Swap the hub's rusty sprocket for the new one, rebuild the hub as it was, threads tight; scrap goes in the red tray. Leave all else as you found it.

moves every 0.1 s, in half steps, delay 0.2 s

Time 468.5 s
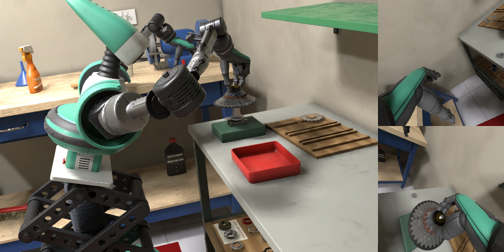C520 R523587578500600499553501585034t515523624i524572625m506573625r490540560l479540555e485563481 L486586673500600500403500476096t515512623i521394624m504394625r487393622l472396602e403586708

R499462502l500501498
R499456502r499501499e499474513
R499458502
R498474499
Rt501521495r500501499l500501499
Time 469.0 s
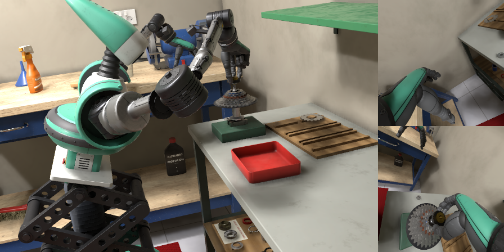C520 R524579578500600499541501591034t516523624i524571625m506572625r490541557l479541552e486562483 L486586673500600500403500476096t515512623i521394624m504394625r487393622l472396602e403586708

R500500500
hold
R496500502500502500500
R484502516500510500500
R469502533500520500500
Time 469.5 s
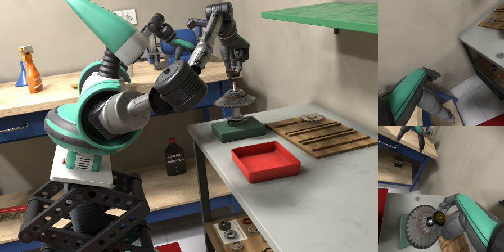C520 R523576578500600499542501591034t515522624i524571625m506572625r490542556l478542551e486560484 L486586673500600500403500476096t515512623i521394624m504394625r487393622l472396602e403586708

R453504551500530500500
R443506564500536500500
R439510568503540499500e500450544
R440514567503540499500e497446552
R445522558502542501500e501454557
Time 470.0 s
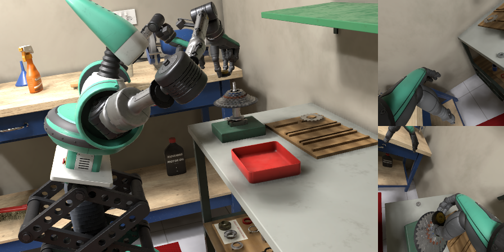C520 R515576588500600499558501581034t515522624i524571625m506572625r490542556l478542551e487555489 L486586673500600500403500476096t515512623i521394624m504394625r487393622l472396602e403586708

R453534551502540501500e513472561
R459556546502530501500e517488557
R465580540500518500500e518498548
R476602525500508500500e518510532
R488614512e520522517
